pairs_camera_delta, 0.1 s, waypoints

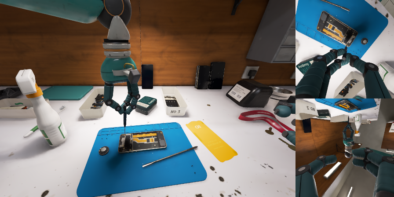R 220 34 180, -87 -23 43, -49 42 -76, 33, tips 0 -26 130, 12 25 131, -12 24 131. L -71 30 327, -1 88 48, -83 26 -49, 0, tips 0 9 145, 12 -7 147, -12 4 143. Base. Head -1 29. Camera 1047, 0 -88 -48

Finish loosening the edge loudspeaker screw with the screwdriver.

R: position x=+0 y=+0 z=+0 grip=+1 thumb thumb_x=+0 thumb_y=+0 thumb_z=+0 index index_x=+0 index_y=+0 index_z=+0 middle middle_x=+0 middle_y=+0 middle_z=+0 | L: position x=+0 y=-6 z=-3 rotation rx=+0.0 ry=-0.4 rz=-0.2 thumb thumb_x=+0 thumb_y=-11 thumb_z=-5 index index_x=+0 index_y=+17 index_z=-9 middle middle_x=+0 middle_y=+2 middle_z=-1 | base forward=+1 left=+1 turn_left=+0.0 | head pan=+0.0 tilt=-0.6
